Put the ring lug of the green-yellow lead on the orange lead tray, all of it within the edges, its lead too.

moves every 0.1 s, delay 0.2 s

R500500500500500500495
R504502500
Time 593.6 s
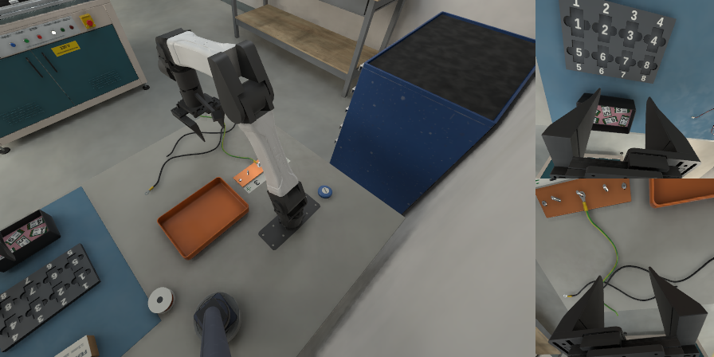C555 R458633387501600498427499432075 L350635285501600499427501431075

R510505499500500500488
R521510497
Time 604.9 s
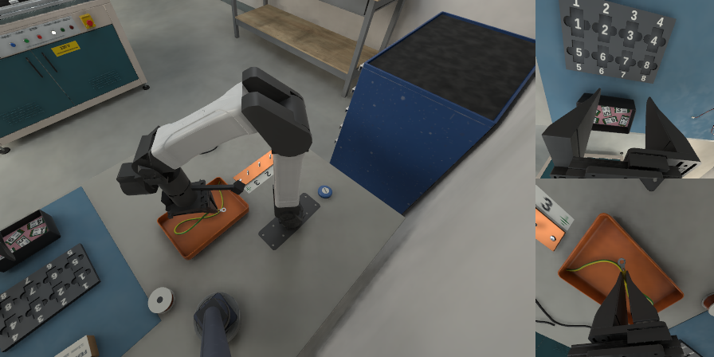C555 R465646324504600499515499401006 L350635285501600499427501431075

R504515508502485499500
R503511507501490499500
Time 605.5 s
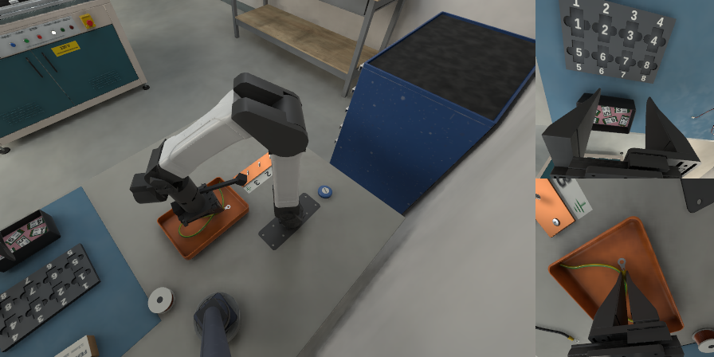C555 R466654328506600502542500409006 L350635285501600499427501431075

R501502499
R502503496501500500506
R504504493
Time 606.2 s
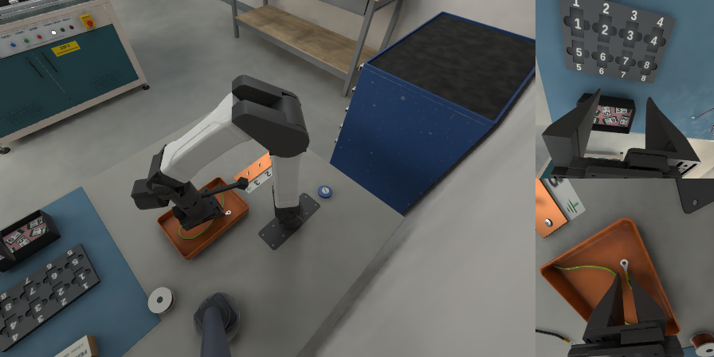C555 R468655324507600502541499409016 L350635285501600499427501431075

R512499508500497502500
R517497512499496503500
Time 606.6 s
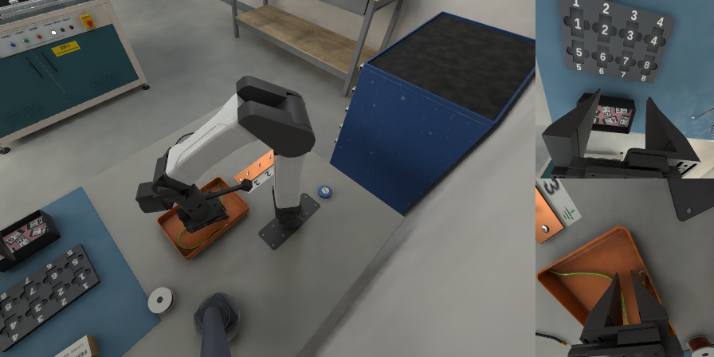C555 R471655325506600503542500409020 L350635285501600499427501431075

R508470509498497505519
R503458505498499509500
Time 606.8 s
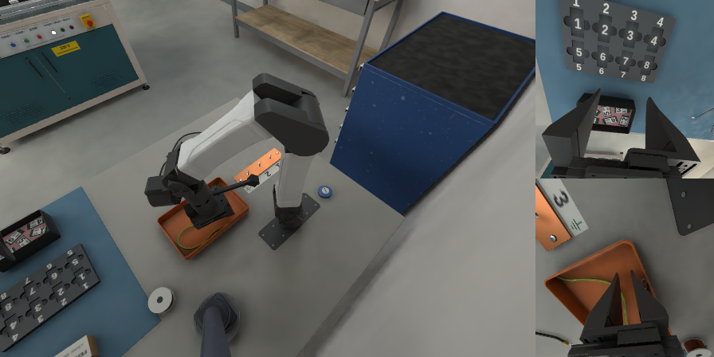C555 R475654328504600502545500411020 L350635285501600499427501431075

R500453503499500512521
R498457502499500512500
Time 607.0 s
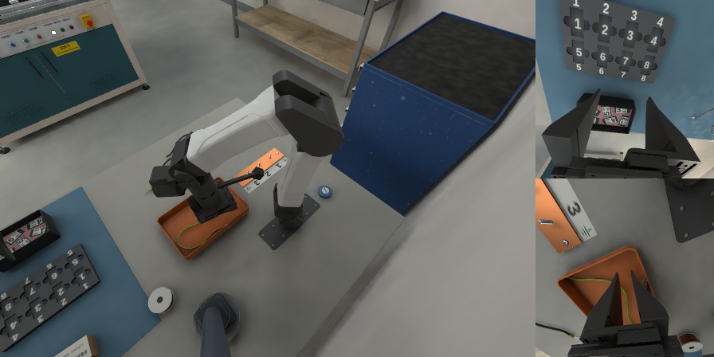C555 R476648329501600501546500411029 L350635285501600499427501431075

R499469502499500509500
R500483501
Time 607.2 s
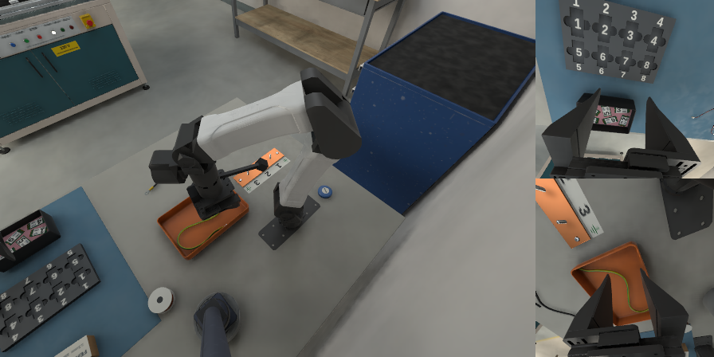C555 R476639330493600501546504411050 L350635285501600499427501431075

R500492500
hold
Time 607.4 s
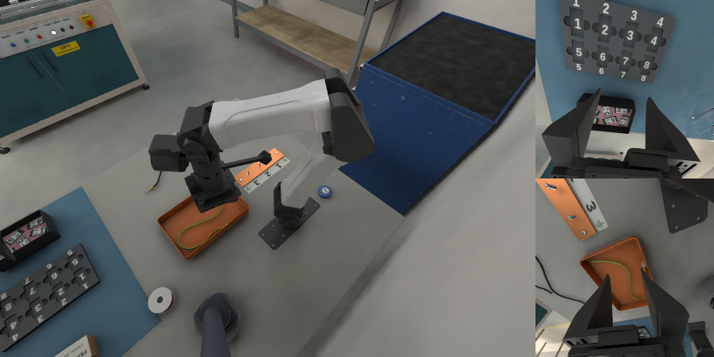C555 R475633331486599500546507411050 L350635285501600499427501431075

R500498499
hold
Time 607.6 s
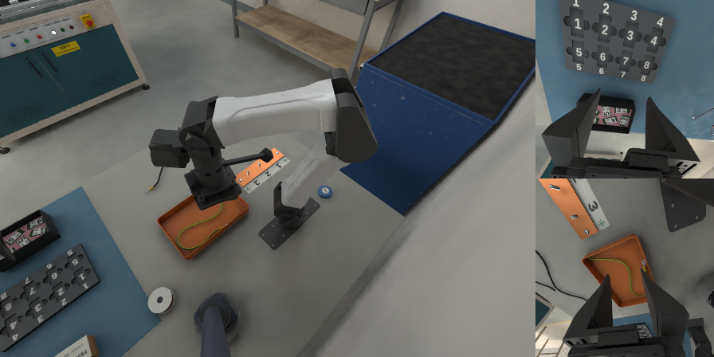C555 R476631331485599500546507411050 L350635285501600499427501431075

hold
hold
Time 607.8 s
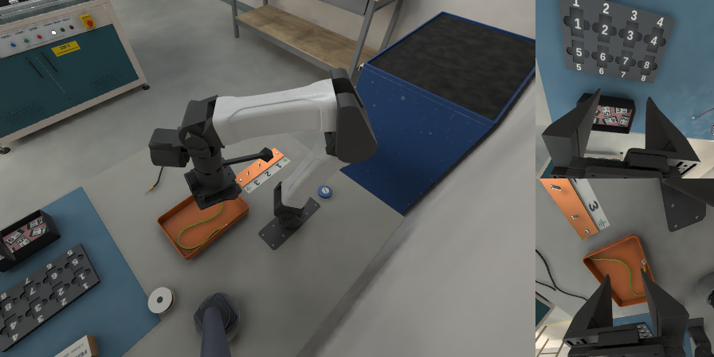C555 R475631331485599500546507411050 L350635285501600499427501431075

hold
hold
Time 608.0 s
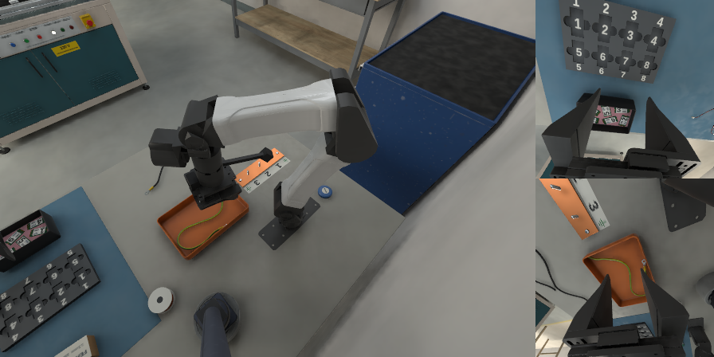C555 R475631331485599500546507411050 L350635285501600499427501431075

hold
hold
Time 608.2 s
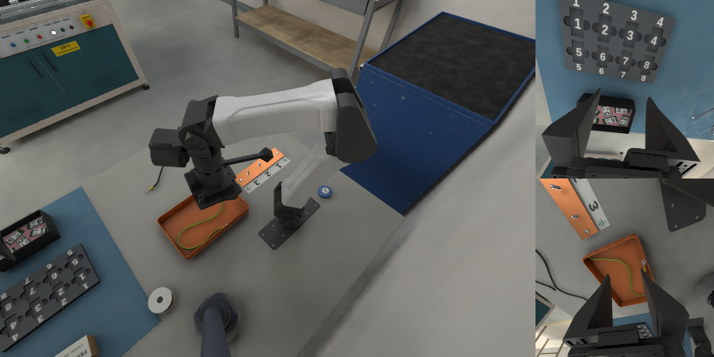C555 R475631331485599500546507411050 L350635285501600499427501431075

hold
hold
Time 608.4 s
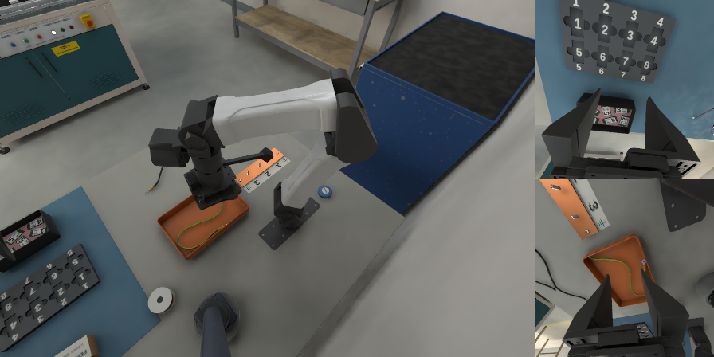C555 R475631331485599500546507411050 L350635285501600499427501431075

done
